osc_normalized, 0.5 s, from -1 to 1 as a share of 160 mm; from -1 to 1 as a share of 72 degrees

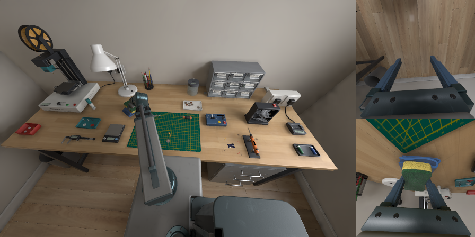R 352 -672 57, 57 -40 -72, 59 81 2, 53. L 794 170 -10, 0 0 -100, 0 100 0, 80. Camera -33 -77 684, 4 -63 -78, -100 -7 0

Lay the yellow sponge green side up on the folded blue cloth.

[0.006, -0.004, -0.105, 0.043, 0.073, -0.003, -0.29, 0.000, -0.001, 0.000, 0.000, 0.000, 0.000, -1.00]
